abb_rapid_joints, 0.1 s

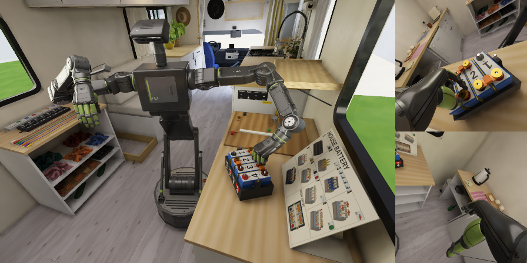R joints 86 63 -46 129 -92 95 -139, 380 -210 382, 0 -1 -100, 92 39 0, 96, tips 15 -12 123, 21 106 124, 4 106 125, -13 107 122, -28 104 102. L joints -53 104 24 75 148 -68 -104, 388 486 135, -1 0 -100, -22 98 0, 2, tips 2 -35 124, 27 -58 125, 6 -45 69, -10 -41 62, -22 -40 56. Torso joints 458. Base. Camera 1005 281 726, -82 -10 -56, -7 100 -7
T_ROB_R: MoveAbsJ [85.8,62.6,-46.4,129.0,-91.7,95.1,-139.1], vmax, fine, tool0;
T_ROB_R: g_MoveTo 96.0;
T_ROB_R: Set_thumb [15.0,-12.1,123.1];
T_ROB_R: Set_index [21.1,105.7,124.2];
T_ROB_R: Set_middle [4.0,106.3,125.3];
T_ROB_R: Set_ring [-12.5,106.7,121.6];
T_ROB_R: Set_little [-28.1,104.4,102.2];
T_ROB_L: MoveAbsJ [-53.2,104.4,24.3,74.6,147.8,-68.4,-104.1], vmax, fine, tool0;
T_ROB_L: g_MoveTo 1.7;
T_ROB_L: Set_thumb [1.9,-34.8,124.2];
T_ROB_L: Set_index [27.3,-58.4,125.4];
T_ROB_L: Set_middle [6.4,-44.7,68.5];
T_ROB_L: Set_ring [-9.6,-41.4,61.8];
T_ROB_L: Set_little [-21.7,-40.4,56.3];
Set_torso [457.6];
Set_base [0.0,0.0,0.0];

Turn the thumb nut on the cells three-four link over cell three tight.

T_ROB_R: Set_thumb [14.9,-12.0,123.1];
T_ROB_L: MoveAbsJ [-53.4,104.4,24.3,74.6,148.0,-68.4,-104.3], vmax, fine, tool0;
T_ROB_L: g_MoveTo 4.6;
T_ROB_L: Set_thumb [-1.1,-32.8,124.2];
T_ROB_L: Set_index [30.2,-61.4,125.4];
T_ROB_L: Set_middle [6.3,-44.9,68.0];
T_ROB_L: Set_little [-21.3,-40.5,56.0];
Set_base [-0.1,0.0,0.0];
